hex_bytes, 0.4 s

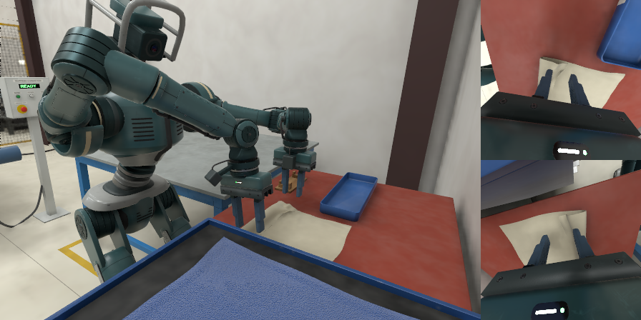R 26 327 570, 11 99 -8, -81 14 57, 46. L 156 321 754, 0 100 -2, 82 -1 -57, 33. Base. Camera 1248, 0 29 96, 100 -2 0

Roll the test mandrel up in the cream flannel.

6FB792709BA87F080361D95CABC6C670F69981C9F7800800800
